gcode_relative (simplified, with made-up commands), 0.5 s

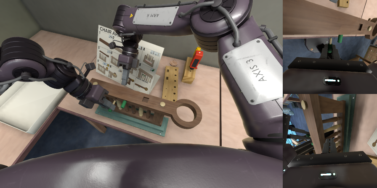R 455 63 243, -60 24 -77, 71 -28 -64, 2. L 329 114 252, -10 -49 -86, -32 -81 50, 13. Base. Camera 124 0 685, 51 -2 -86, -4 -100 0

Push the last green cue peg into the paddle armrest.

T1 G91 G1 X-12.0 Y4.0 Z0.1 A0.0 B0.0 C0.0 S6.0
T2 G91 G1 X6.0 Y-1.7 Z0.3 A0.0 B-0.5 C0.0 S0.4
